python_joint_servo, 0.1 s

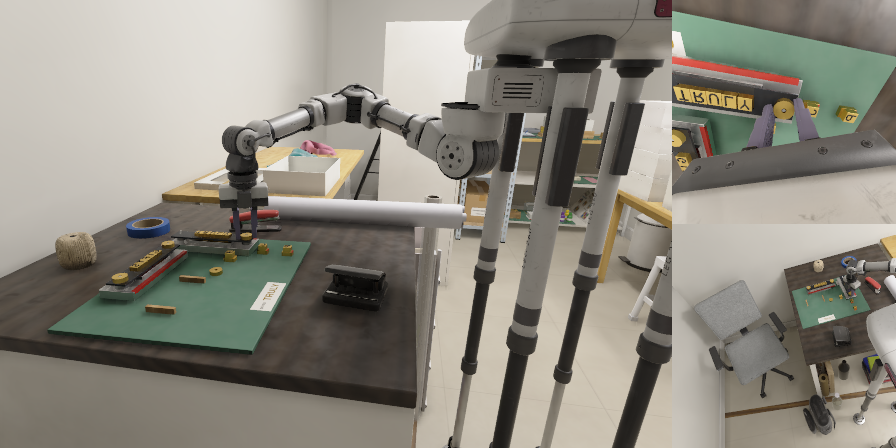R joints 46 106 -100 102 -77 77 122, 751 28 57, 1 0 -100, -94 -35 -1, 27. Torso joints 616. Base. Camera 436 917 404, 10 -94 -33, -99 -11 1
arm.servo_j([0.811, 1.846, -1.753, 1.773, -1.341, 1.341, 2.121])
arm.gripper.move(0.027)
torso.move(0.616)
base.move(0.000, 0.000, 0.000)

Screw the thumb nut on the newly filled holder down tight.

arm.gripper.move(0.038)
